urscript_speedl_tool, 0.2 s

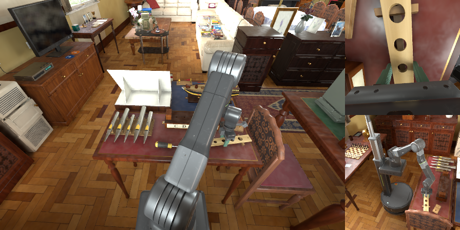R 314 776 594, 0 100 0, 14 0 -99, 49. Base. Head 0 43. Camera 796, 0 68 73, 100 0 0

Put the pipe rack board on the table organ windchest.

speedl(in_tool([-0.001, 0.000, -0.065, 0.00, 0.00, 0.00]), a=5)
rq_move(163)
set_base([0.000, 0.000, 0.00])
set_head([0.00, 0.00])
